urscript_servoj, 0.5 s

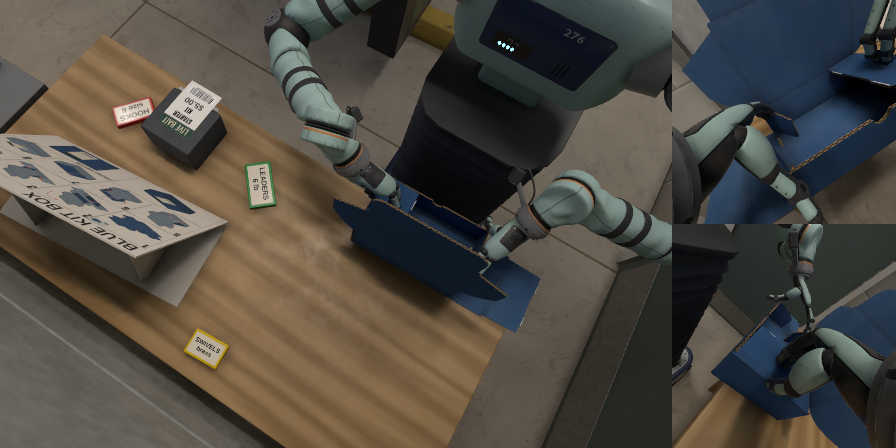R joints 36 45 -29 118 109 -88 -7, 384 -99 943, 0 12 -99, 3 99 12, 24, tips 12 21 105, 18 58 106, 4 58 105. L joints 26 49 -47 141 40 -90 108, 363 95 910, 8 -38 -92, -100 1 -9, 81, tips 13 31 88, 18 -110 90, 3 -111 91. Torso joints 271. Base. Camera 699 -34 1732, -27 -13 -95, -54 84 4
servoj([0.6282, 0.7860, -0.5102, 2.0517, 1.9002, -1.5406, -0.1177]) # right
rq_move(179) # right
set_thumb([0.012, 0.021, 0.105]) # right
set_index([0.018, 0.058, 0.106]) # right
set_middle([0.004, 0.058, 0.105]) # right
servoj([0.4549, 0.8511, -0.8280, 2.4569, 0.6955, -1.5674, 1.8902]) # left
rq_move(0) # left
set_thumb([0.013, 0.031, 0.088]) # left
set_index([0.018, -0.110, 0.090]) # left
set_middle([0.003, -0.111, 0.091]) # left
set_torso([0.271])
set_base([0.000, 0.000, 0.0000])

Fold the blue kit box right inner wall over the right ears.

servoj([0.6700, 0.7549, -0.5933, 1.9796, 1.8481, -1.6108, -0.1160]) # right
set_index([0.018, 0.059, 0.106]) # right
servoj([0.4641, 0.8510, -0.8292, 2.4339, 0.7317, -1.5650, 1.8860]) # left
set_thumb([0.013, 0.031, 0.089]) # left
set_index([0.012, -0.101, 0.096]) # left
set_middle([0.004, -0.112, 0.090]) # left
set_base([0.000, 0.000, -0.0002])
